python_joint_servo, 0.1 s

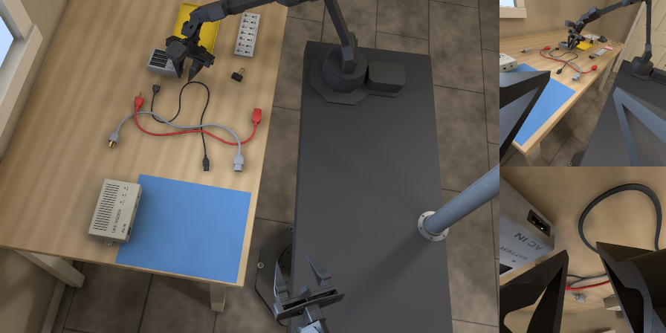R joints 0 28 92 32 52 -83, 552 -383 43, 19 42 -89, -91 41 0, 30. L joints 49 -44 156 118 20 54, 213 203 244, 39 -90 -20, -92 -38 -6, 66. Camera 350 447 1257, -2 -42 -91, -99 -9 6
right.servo_j([0.006, 0.496, 1.604, 0.552, 0.912, -1.453])
right.gripper.move(0.030)
left.servo_j([0.851, -0.772, 2.724, 2.056, 0.349, 0.935])
left.gripper.move(0.066)

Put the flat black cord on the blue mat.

right.servo_j([0.009, 0.501, 1.604, 0.554, 0.904, -1.454])
